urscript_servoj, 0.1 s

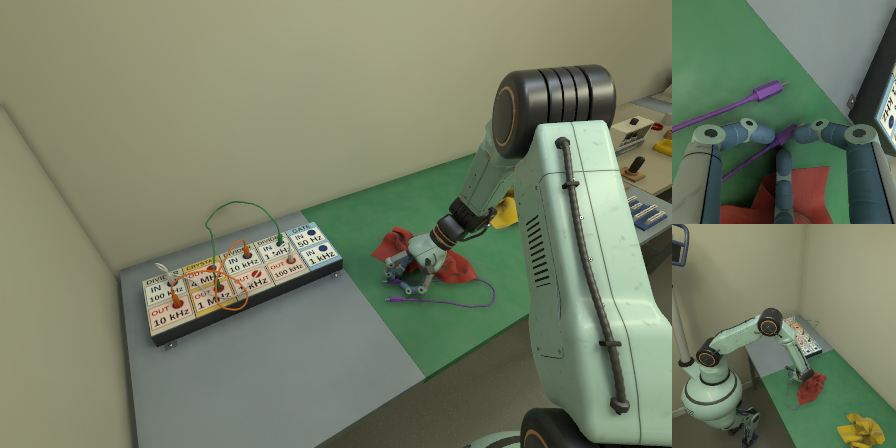R joints 59 46 104 55 53 -91, 322 -324 9, 41 42 -81, 90 -31 29, 24, tips 0 -20 133, 17 10 132, -17 10 133. Torso joints 273. Base. Camera 136 206 671, 43 -62 -66, -81 -58 1
servoj([1.0315, 0.8056, 1.8194, 0.9669, 0.9231, -1.5818])
rq_move(212)
set_thumb([0.000, -0.020, 0.133])
set_index([0.017, 0.010, 0.132])
set_middle([-0.017, 0.010, 0.133])
set_torso([0.273])
set_base([0.000, 0.000, 0.0000])

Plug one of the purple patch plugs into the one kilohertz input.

servoj([1.0309, 0.8122, 1.8152, 0.9689, 0.9267, -1.5827])
rq_move(228)
set_thumb([0.000, -0.015, 0.133])
set_index([0.014, 0.009, 0.132])
set_middle([-0.014, 0.008, 0.133])
set_base([0.000, 0.000, -0.0003])
